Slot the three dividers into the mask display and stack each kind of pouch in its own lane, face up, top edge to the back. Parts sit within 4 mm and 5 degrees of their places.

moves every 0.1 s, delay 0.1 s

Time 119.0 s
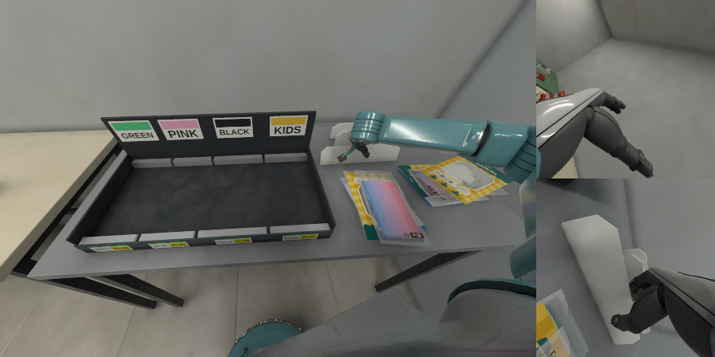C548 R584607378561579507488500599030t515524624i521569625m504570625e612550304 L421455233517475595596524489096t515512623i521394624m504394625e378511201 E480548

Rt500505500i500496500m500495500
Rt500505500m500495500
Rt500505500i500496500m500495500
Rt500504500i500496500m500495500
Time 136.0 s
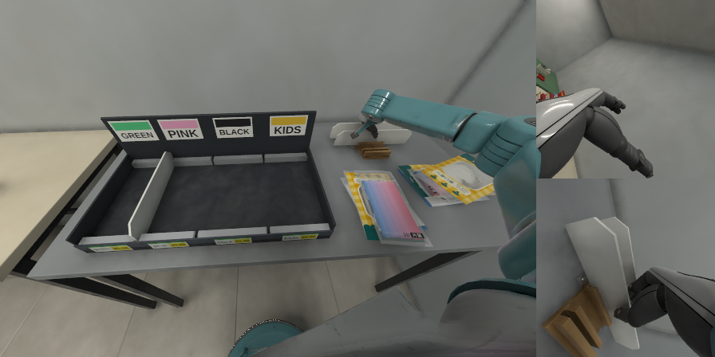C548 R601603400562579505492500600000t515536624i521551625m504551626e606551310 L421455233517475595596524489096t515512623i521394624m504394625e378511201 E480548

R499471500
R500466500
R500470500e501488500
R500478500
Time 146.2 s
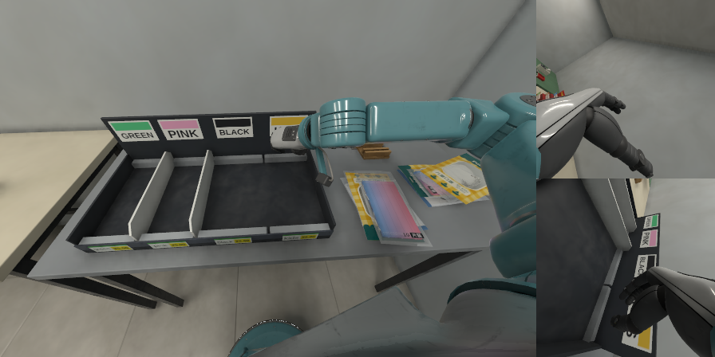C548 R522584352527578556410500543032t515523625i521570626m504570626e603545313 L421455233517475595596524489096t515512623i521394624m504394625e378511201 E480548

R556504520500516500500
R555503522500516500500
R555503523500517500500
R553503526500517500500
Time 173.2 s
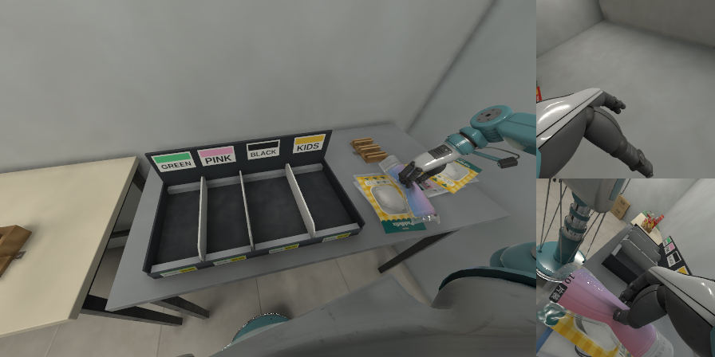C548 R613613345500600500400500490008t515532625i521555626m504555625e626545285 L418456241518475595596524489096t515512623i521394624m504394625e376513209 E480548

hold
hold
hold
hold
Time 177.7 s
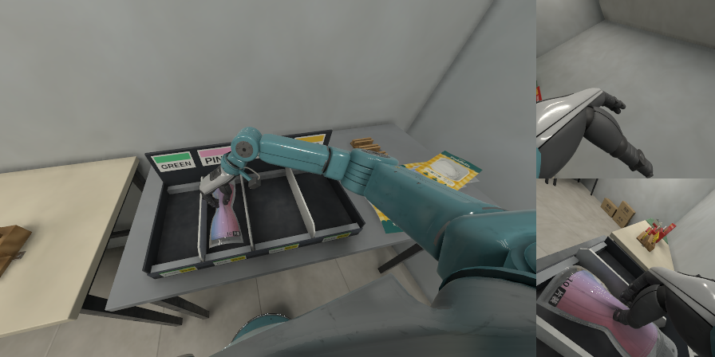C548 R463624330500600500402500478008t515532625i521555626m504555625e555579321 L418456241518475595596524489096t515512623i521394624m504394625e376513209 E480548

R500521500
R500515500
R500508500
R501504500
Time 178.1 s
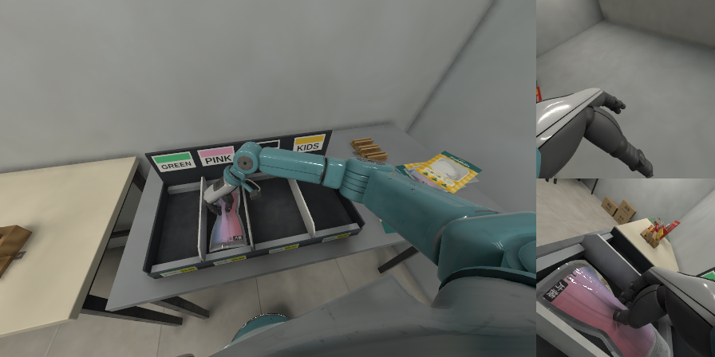C548 R463631330500600500402500478008t515532625i521555626m504555625e555581319 L418456241518475595596524489096t515512623i521394624m504394625e376513209 E480548

hold
hold
R500500500
hold
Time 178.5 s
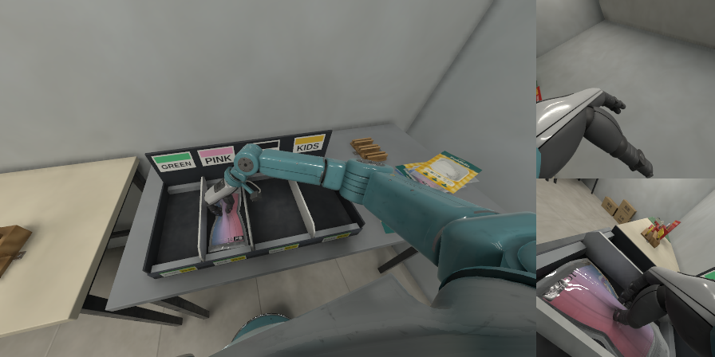C548 R463632330500600500402500478009t515532625i521555626m504555625e555581319 L418456241518475595596524489096t515512623i521394624m504394625e376513209 E480548

Rt500500499i500501500m500502500
Rt500490500i500513501m500514501
Rt500479500i500521501m500526501
Rt501478500i499523500m500527500
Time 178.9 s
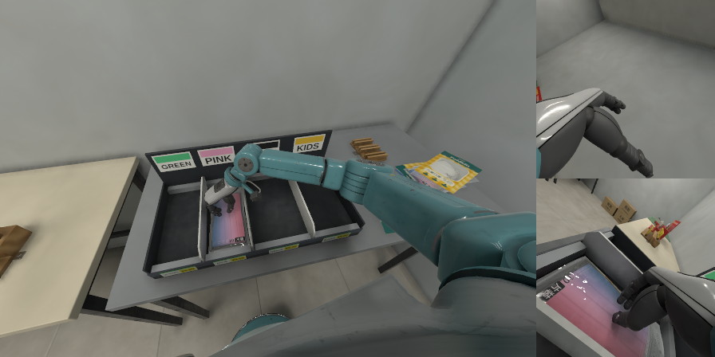C548 R463632330500600500402500478031t515522625i522567627m504569627e555581319 L418456241518475595596524489096t515512623i521394624m504394625e376513209 E480548

Ri500520499m500518499
Rt500492499
Ri500506499m500506499
Rm500506499
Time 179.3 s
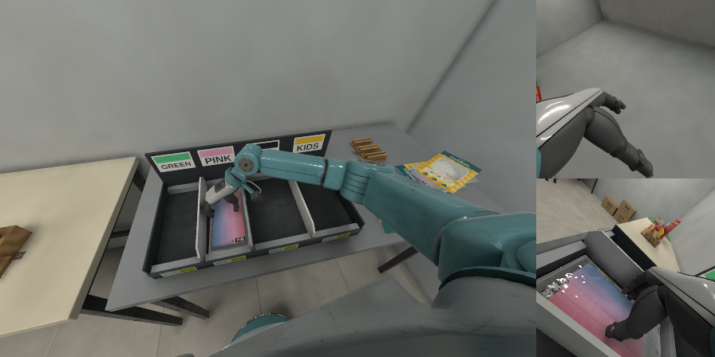C548 R463633330500600500402500478064t515507624i521587626m504584626e555582319 L418456241518475595596524489096t515512623i521394624m504394625e376513209 E480548

Rm500506499
Rm500506499
Rm500506499
Rm501506499
Rm501507499
hold
R496498498500499500500
Rm500506500
R496496498
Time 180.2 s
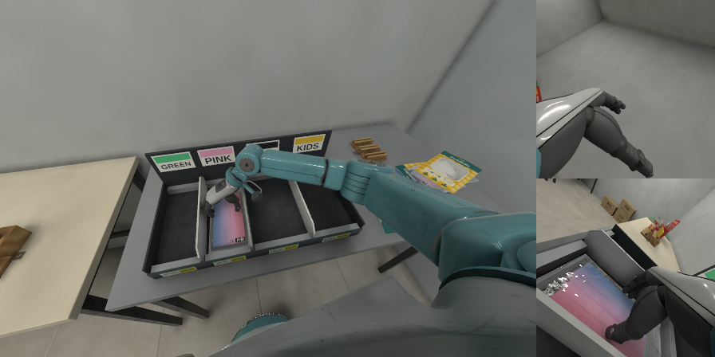C548 R464633330500600500402500478066t515506624i521587625m505587625e555582319 L418456241518476595596524489096t515512623i521394624m504394625e376513209 E480548

R496493498
R496485498
R496475498
R497465499
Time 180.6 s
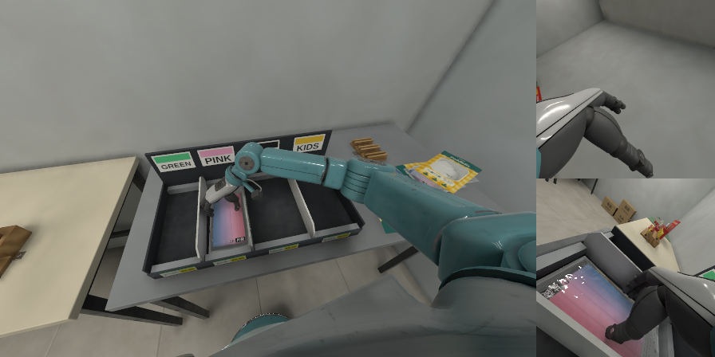C548 R463629330500600500402499478067t515506624i521587625m504589625e555580320 L418456241518475595596524489096t515512623i521394624m504394625e376513209 E480548

R498458500m499503499
R499460500m499501500
R500470500m500496500
R501482500
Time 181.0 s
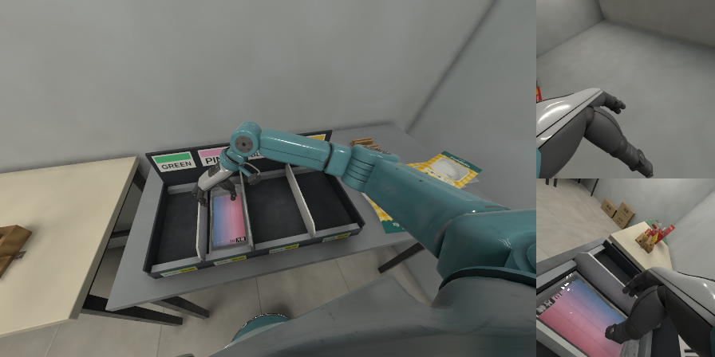C548 R463614330499600500403500478069t515506624i521587625m504592625e555574323 L418456241518475595596524489096t515512623i521394624m504394625e376513209 E480548

Rm500496500
R500499500
hold
hold
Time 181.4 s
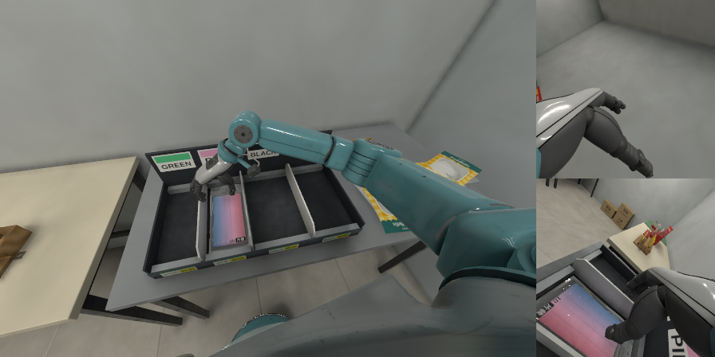C548 R463610330500600500403500478067t515506624i521587625m504588625e555572324 L418456241518475595596524489096t515512623i521394624m504394625e376513209 E480548

R501507500
R502515500
R504526501
R505533501500501500500e506512495
R505536500
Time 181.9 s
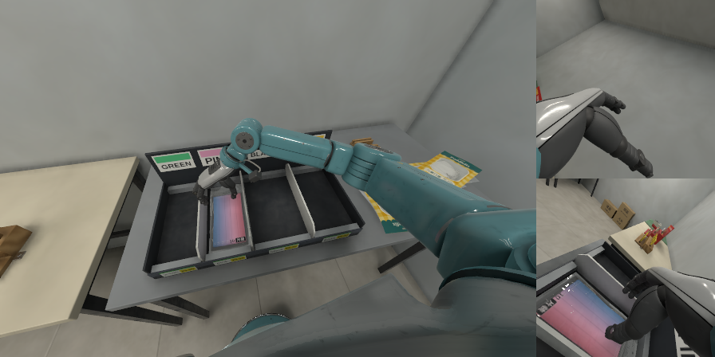C548 R464616330500600500403500478066t515506624i521587625m504588625e556575323 L418456241518475595596524489096t515512623i521394624m504394625e376513209 E480548

R504534500
R503529500
R501522500
R500515500
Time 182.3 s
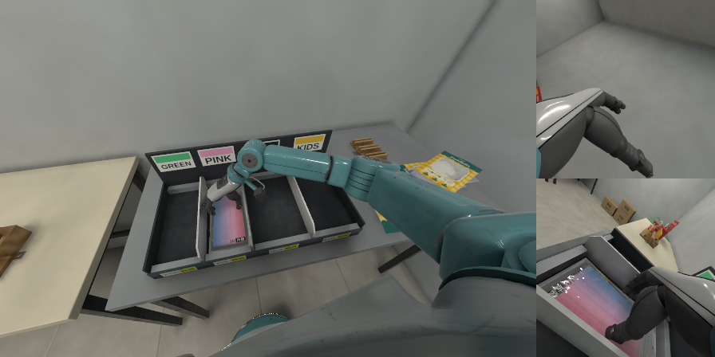C548 R466630330500600500402500479066t515506624i521587625m504588625e558581320 L418456241518475595596524489096t515512623i521394624m504394625e376513209 E480548

R500509500
R500504500
hold
Rm500500501
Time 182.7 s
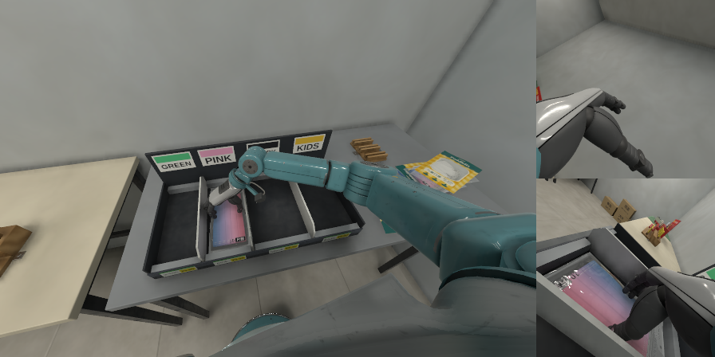C548 R466634330500600500402499479066t515506624i521587625m504587625e557583319 L418456241518475595596524489096t515512623i521394624m504394625e376513209 E480548

Rt501501500
hold
Rm501500500
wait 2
R501503500
hold
R501503500
Rm499500500
hold
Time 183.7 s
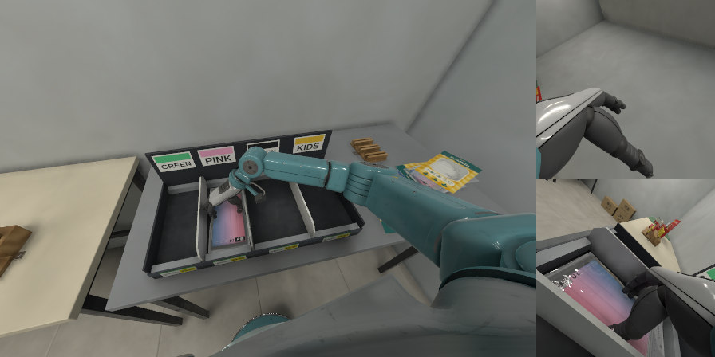C547 R466635330499600500402499479066t515506624i521587625m504587625e557583319 L418456241518475595596524489096t515512623i521394624m504394625e376513209 E480548

Ri500501500
Rt500500501
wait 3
R500503500i500499500
R499503500t500499500i500501500
R499503500500499500500m500501500
R499503500t500499499i500503500
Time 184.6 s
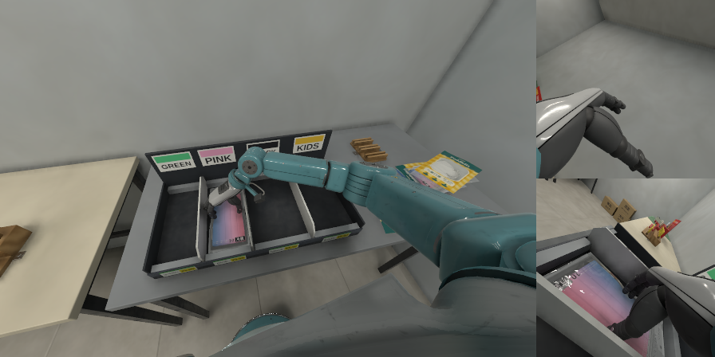C547 R465635330500600500402500478067t515505625i521586625m504588625e557583319 L418456241518475595596524489096t515512623i521394624m504394625e376513209 E480548

R499502500500499500500t500499499m500502500
R499502500i500503500m501502500
Ri500503500
hold
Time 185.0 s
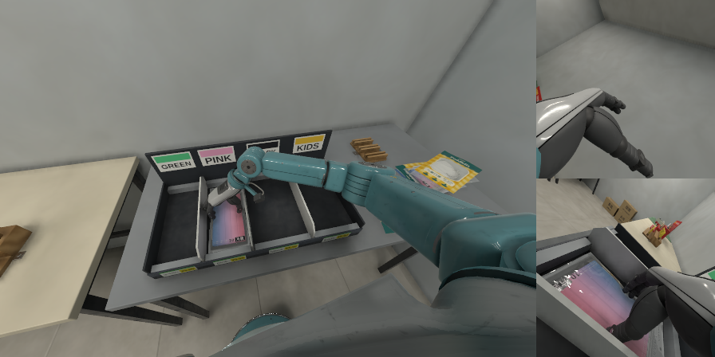C547 R465635330500600500403500477071t516504624i521589625m504589625e556583319 L418456241518475595596524489096t515512623i521394624m504394625e376513209 E480548

R500499499
R500494499
R500483500
R500471501i500499500
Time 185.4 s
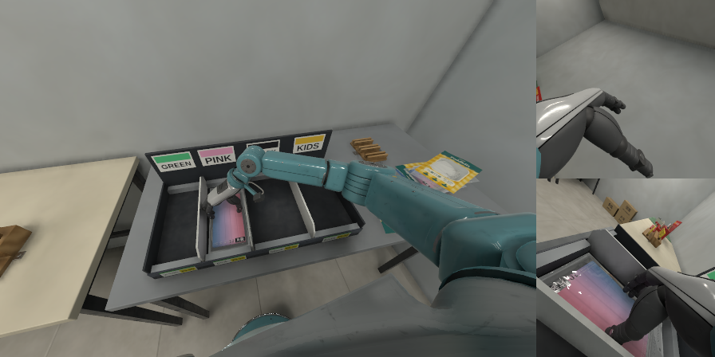C548 R465633330500600500403500477071t515504624i521590625m505590625e556582319 L418456241518475595596524489096t515512623i521394624m504394625e376513209 E480548

R500459500
R500453500
R500459500e500479510
R500472500
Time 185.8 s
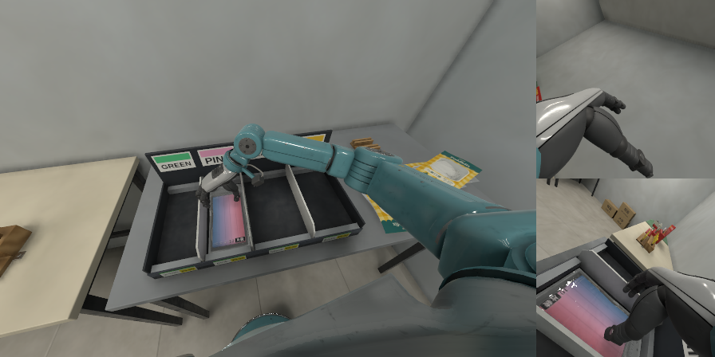C548 R465613330499600500403499477071t515504624i521590625m505590625e557574323 L418456241518475595596524489096t515512623i521394624m504394625e376513209 E480548

R500486500
hold
hold
hold
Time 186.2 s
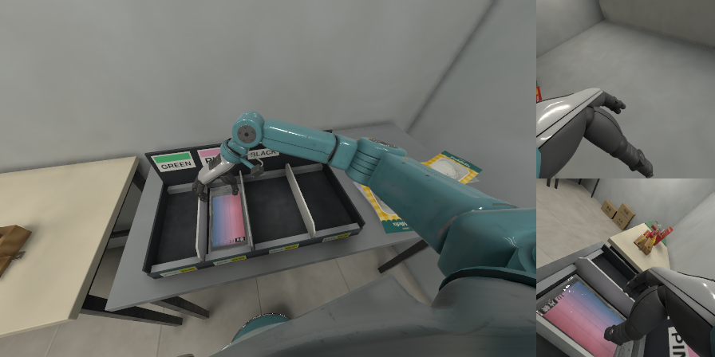C548 R465610330499600500403499477071t515504624i521589625m505590625e557571324 L418456241518475595596524489096t515512623i521394624m504394625e376513209 E480548

Rt500499500i500502499
Rt500490500i500513497m499507499
Rt498477495i500523492m499516496
Rt498468488i500532486m500532488
Rt502472485i500528485m500531486
Rt501482487
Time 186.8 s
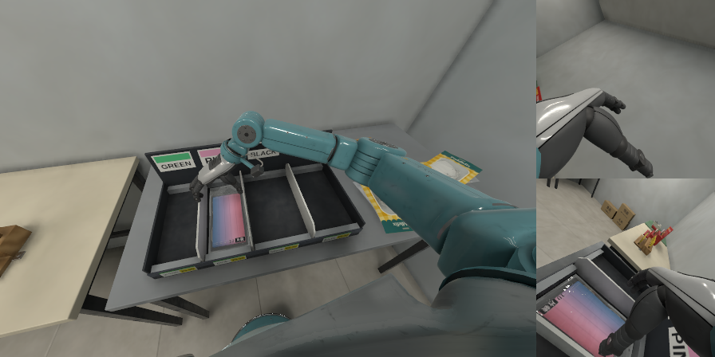C548 R465610330499600500403499477096t514482620i521612618m504607621e557572324 L418456241518475595596524489096t515512623i521394624m504394625e376513209 E480548

Rm500511493
Rt500497496
Rt500499498
R504500500500502500500t500506506i500493506m500493506
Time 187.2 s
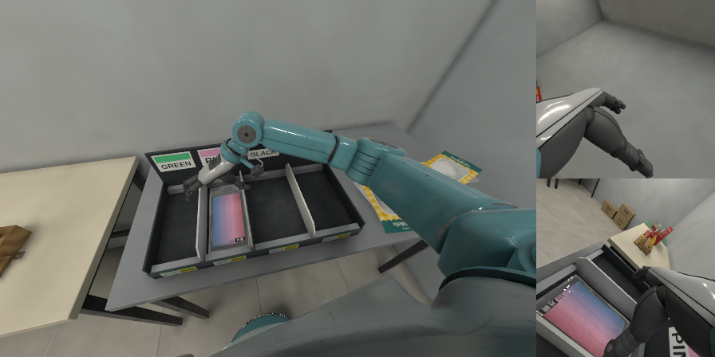C548 R465610330499600500403499477096t515464607i521630607m504630609e557572324 L418456241518475595596524489096t515512623i521394624m504394625e376513209 E480548

R510501501500506500500t500512510i500487510m500488510
R521501504500514500500i500487510m500488510
R533502506500522500500t500509506i500493505m500492506
R543503506500527500500t500506503i500494504m500494504
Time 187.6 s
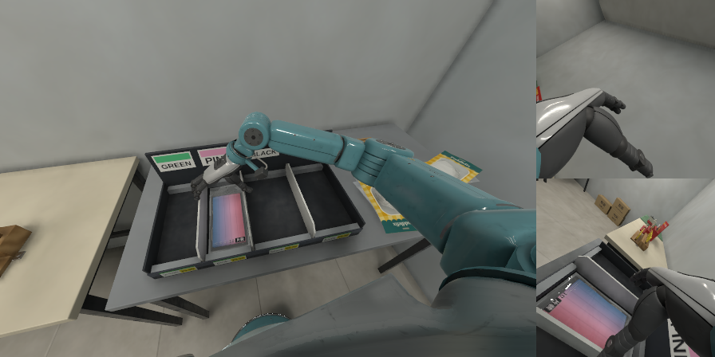C548 R469610331500600500401500488096t515473615i521619616m504620617e563572324 L418456241518475595596524489096t515512623i521394624m504394625e376513209 E480548

R548503506500530500500t500504502m500496502
R549502507500532500500t500500501i500498501
R549502507500533500500t500498498i500495502m500496501
R549503507499533500500t500498498i500499500m500499500
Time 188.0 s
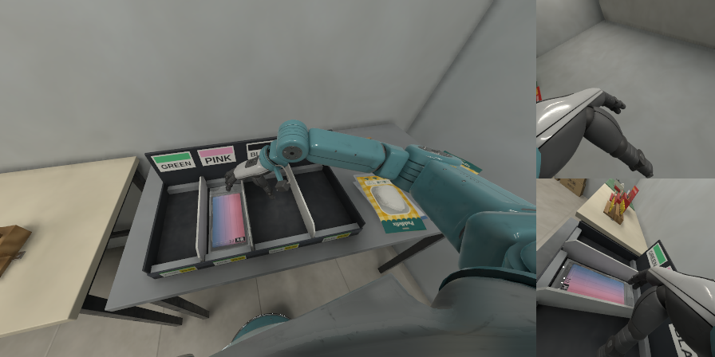C548 R489611334499600501405499531096t515479619i521613620m504614621e584573318 L418456241518475595596524488096t515512623i521394624m504394625e376513209 E480548

R549503507499532500500t500502500
R549502508500532500500t500507502i500497501m500499500
R549502507500532500500t500502502i500501500m500501500
R550502507500532500500t500502501i500499501m500499501
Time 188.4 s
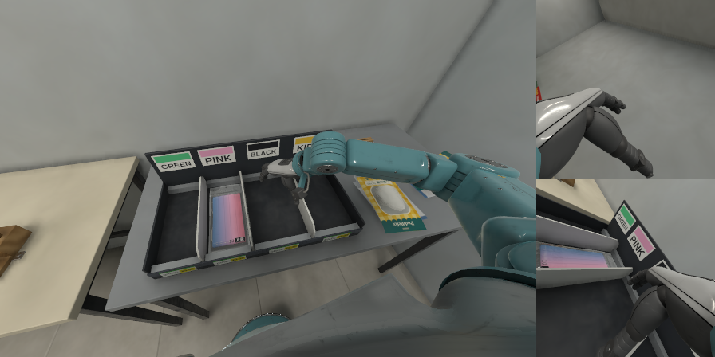C548 R511612337499600501431499572096t515481619i521611620m504613621e601571310 L418456241518475595596524488096t515512623i521394624m504394625e376513209 E480548

R550502507500533500500t500498500i500502499m500501500
R549502506500533500500
R549501506500532499500e518484486
R549501506500532499500i500501500
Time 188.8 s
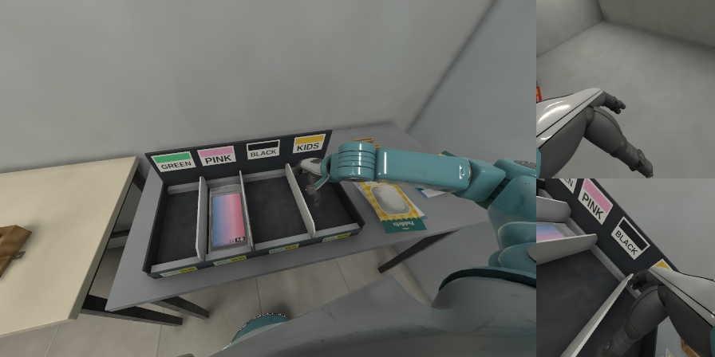C548 R535613341499600501479498598096t515481619i521612620m504613622e614564300 L418456241518475595596524489096t515512623i521394624m504394625e376513209 E480548

R549500505500532500500
R550501505500532500500
R550500505500533499500
R549501504500533499500
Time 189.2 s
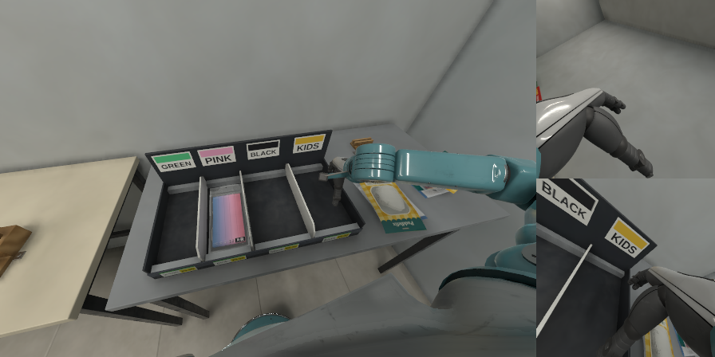C548 R554613343500600502520498598096t515480619i521613620m504613621e619559295 L418456241518475595596524489096t515512623i521394624m504394625e376513209 E480548

R549502504500532499500
R550503504500532499500
R550504504501532499500
R550505504501532499500
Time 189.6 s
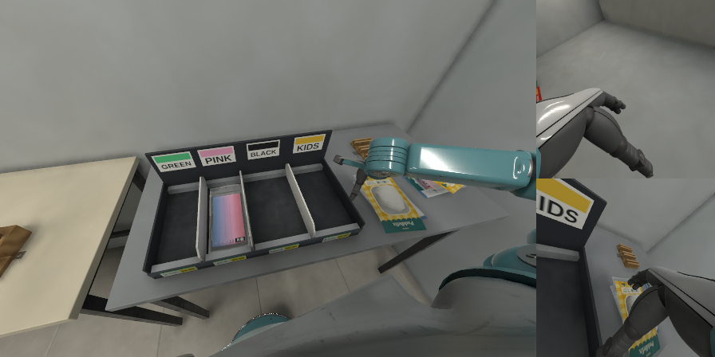C548 R576614345501600501564498577096t515480619i521613620m504613621e623554291 L418456241518475595596524489096t515512623i521394624m504394625e376513209 E480548

R550506503500532500500
R548506503500531500500
R546506503500530499500
R538506502500525499500
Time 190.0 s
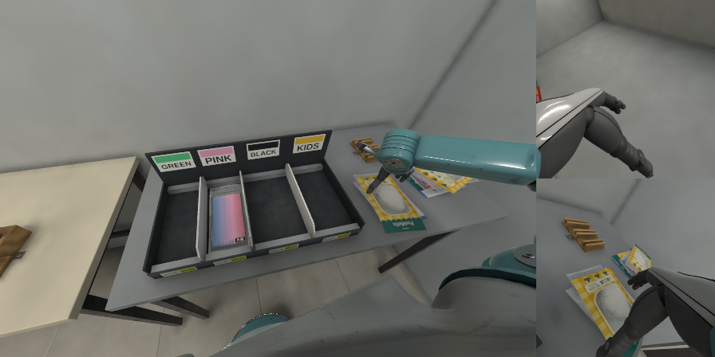C548 R597616347502600501592498538096t515480619i521613620m504613621e624550288 L418456241518475595596524489096t515512623i521394624m504394625e376513209 E480548

R526505501500517499500
R514502501500509499500
R505501501
hold
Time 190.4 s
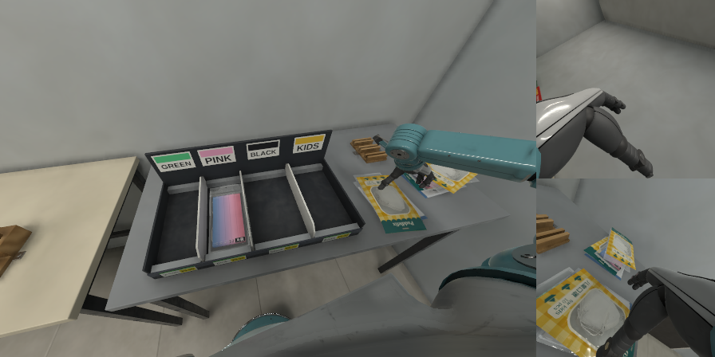C548 R610618348503600500599497511096t515480619i521613620m504613621e624550289 L418456241518475595596524489096t515512623i521394624m504394625e376513209 E480548

R500500500
hold
R500500500500500500500
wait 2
R499508501
R499518501
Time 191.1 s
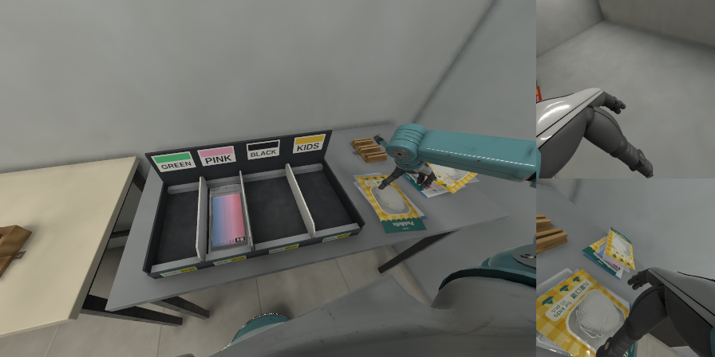C548 R610619348503600501599497511096t515480619i521613620m504613621e624551289 L418456241518475595596524489096t515512623i521394624m504394625e376513209 E480548

R499529502
R499534502
R499531501
R499523500
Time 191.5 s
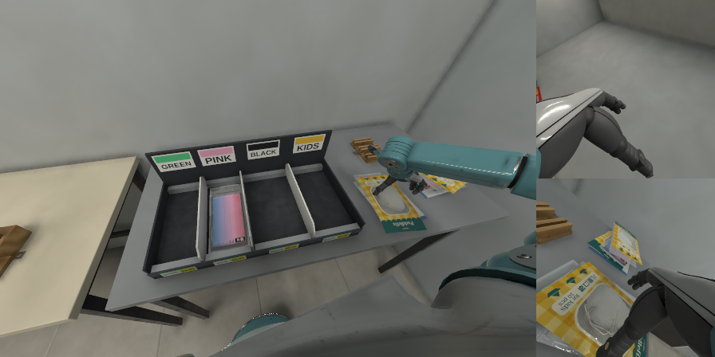C548 R609630349503600500599497511096t515480619i521613620m504613621e622556291 L418456241518476595596524489096t515512623i521394624m504394625e376513209 E480548

R499516500
R500510500
R500505500
hold
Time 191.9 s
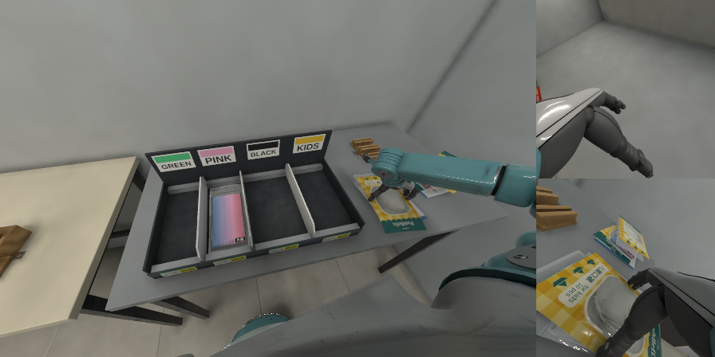C548 R609637349503600500599497511096t515480619i521613620m504613621e621560292 L418456241518475595596524489096t515512623i521394624m504394625e376513209 E480548

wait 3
R500499500t500503501i500498501m500498501
R500498500t500509504i500492504m500493504
R500497500t500512505i500488505m500488504
Rt500511504i500488504m500488503
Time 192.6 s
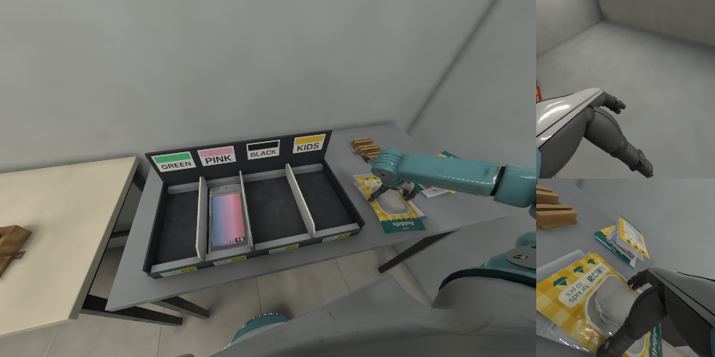C548 R609637349503600500599497511096t515483621i521610622m504611623e621560292 L418456241518475595596524489096t515512623i521394624m504394625e376513209 E480548

R500499500t500508502i500491502m500489501
Rt500507501i500491500m500488500
Ri500488500m500489500
R500500500t500504500i500489500m500488500
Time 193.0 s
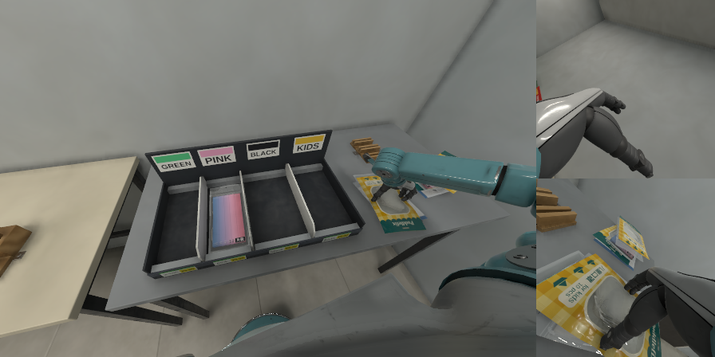C548 R609637349503600500599497511084t515495624i521594625m504595625e621560291 L418456241518475595596524489096t515512623i521394624m504394625e376513209 E480548

Rt500509500i500488500m500488500
Rt500512500i500488500m500488500
Rt500512500i500488500m500488500
Rt500512500i500488500m500488500
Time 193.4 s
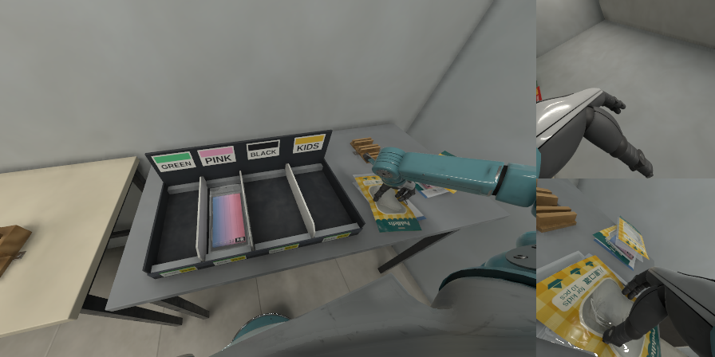C548 R609636349503600500599497511063t515503624i521580626m504582626e621560291 L418456241518475595596524489096t515512623i521394624m504394625e376513209 E480548

Rt500512500i500488500m500487499
Rt500512500i500487500m500486499
Rt500512500i500494500m500488499
Rt500512500i500493499m500494499
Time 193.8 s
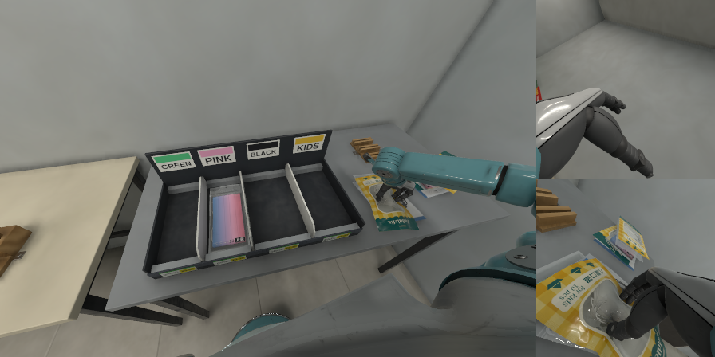C548 R609636349503600500599497511039t515513625i521566626m504568626e621560291 L418456241518475595596524489096t515512623i521394624m504394625e376513209 E480548

Rt500501500i500496499m500498499
Rt501507499i500491498m500495499
Rt501514497i500488497m500493498
Rt501519496i499487496m500492497
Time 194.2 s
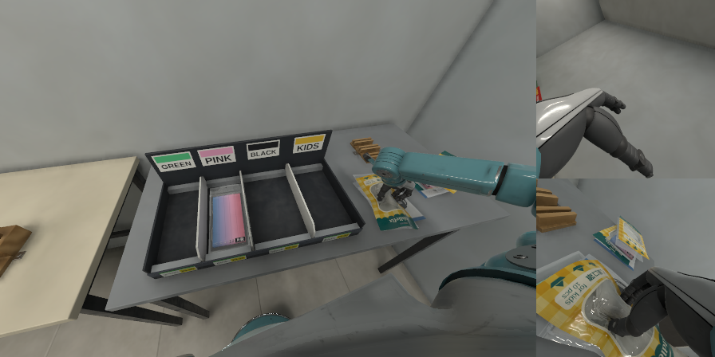C548 R609636349503600500599497511030t515517625i521560625m504564625e621560291 L418456241518475595596524489096t515512623i521394624m504394625e376513209 E480548

Rt501517497i499489497m500493498
Rt501512498i499492498m500494499
Rt501509498i500493498m500495499
Rt501509498i500492498m500495499
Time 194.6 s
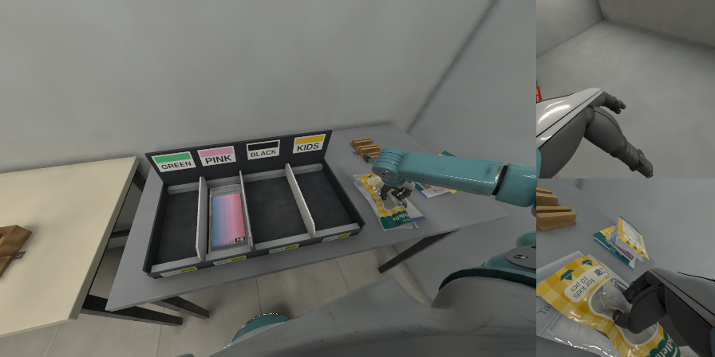C548 R609636349503600500599497511009t516531622i520551623m504557624e621560291 L418456241518475595596524489096t515512623i521394624m504394625e376513209 E480548

Rm500495499
Rt500507499i500493499m500496500
Rt500505499i500495499
R500500501t500504499i500495499m501497500
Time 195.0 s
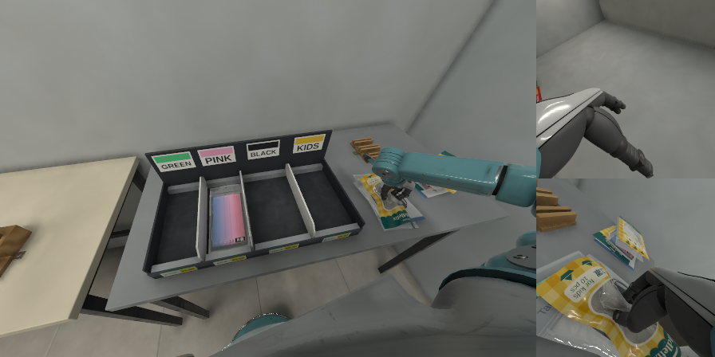C548 R609636349503600500599497511006t516531623i521550624m504553624e621560291 L418456241518475595596524489096t515512623i521394624m504394625e376513209 E480548

R500497500t500502500i499496499
R500492500t500501500i499497500m500498500
R500483500
R500473500t500502500
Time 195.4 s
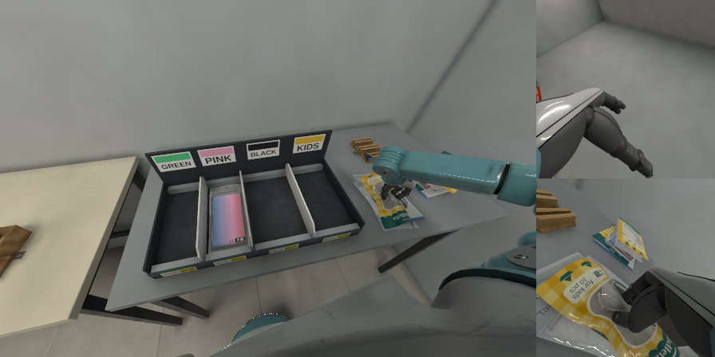C548 R609634349503600500599497511008t516528624i521550625m504552625e622558291 L418456241518475595596524489096t515512623i521394624m504394625e376513209 E480548

R501464500500500501500m500498500
R501461501500499502500
R500469500499499502500
R500480500
